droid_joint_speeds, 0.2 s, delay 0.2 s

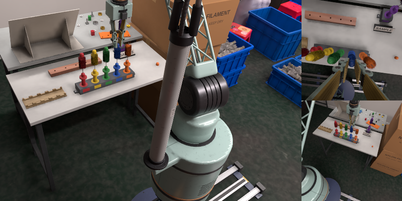R joints 7 38 107 0 34 -7, 765 -92 1026, 0 0 -100, 0 -100 0, 21. Torso joints 217. Base. Camera -435 635 1858, 56 -49 -67, -57 -81 11

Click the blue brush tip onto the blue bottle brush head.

[0.00, 0.04, 0.01, 0.00, -0.05, 0.00, 1.00, -0.001, 0.000, 0.000, 0.00]
